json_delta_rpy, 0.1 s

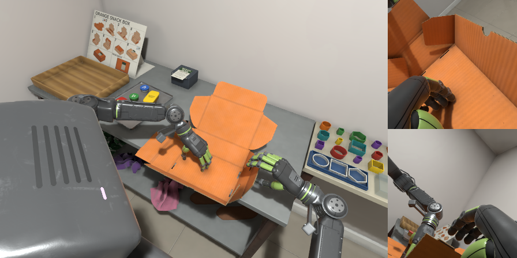R 476 -175 990, 9 84 -54, 7 53 84, 52, tips 15 13 125, 21 80 125, 4 81 125, -12 81 121, -27 83 110. L 493 49 857, 1 -1 -100, 5 100 -1, 74, tips 16 -2 125, 22 -91 126, 5 -90 125, -12 -92 121, -27 -90 109. Base. Camera 24 -178 1564, 63 32 -70, 50 -86 6

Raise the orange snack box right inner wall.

{"right": {"position": {"x": -3.4, "y": -17.1, "z": 9.2}, "rotation": {"roll": -0.7, "pitch": 0.0, "yaw": -0.2}, "grip": 0.57, "thumb": {"thumb_x": -0.3, "thumb_y": -1.5, "thumb_z": -1.1}, "index": {"index_x": 0.0, "index_y": 1.6, "index_z": -0.7}, "middle": {"middle_x": 0.0, "middle_y": 2.1, "middle_z": 0.0}, "ring": {"ring_x": 0.0, "ring_y": 2.2, "ring_z": 0.0}, "little": {"little_x": 0.1, "little_y": 1.4, "little_z": 0.1}}, "left": {"position": {"x": 4.0, "y": -1.4, "z": 13.4}, "rotation": {"roll": 0.0, "pitch": 0.1, "yaw": 1.4}, "grip": 0.82, "middle": {"middle_x": 0.0, "middle_y": 0.6, "middle_z": 1.4}}}
